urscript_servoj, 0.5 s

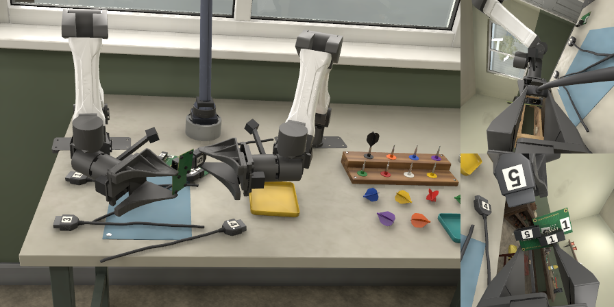R joints 3 21 140 -65 43 93, 462 -124 930, 64 76 -6, 13 -3 99, 54. L joints 26 32 117 -55 25 92, 379 -52 940, -3 -100 -3, -11 4 -99, 36. Camera 1352 -203 1500, -86 18 -49, 16 98 8
servoj([0.0540, 0.3586, 2.4350, -1.1305, 0.7543, 1.6191]) # right
rq_move(72) # right
servoj([0.4609, 0.5663, 2.0459, -0.9637, 0.4324, 1.6107]) # left
rq_move(133) # left

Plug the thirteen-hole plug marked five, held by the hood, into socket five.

servoj([0.0519, 0.3843, 2.4045, -1.1173, 0.7047, 1.6152]) # right
rq_move(106) # right
servoj([0.4571, 0.6823, 1.8123, -0.6954, 0.3274, 1.5444]) # left
rq_move(167) # left
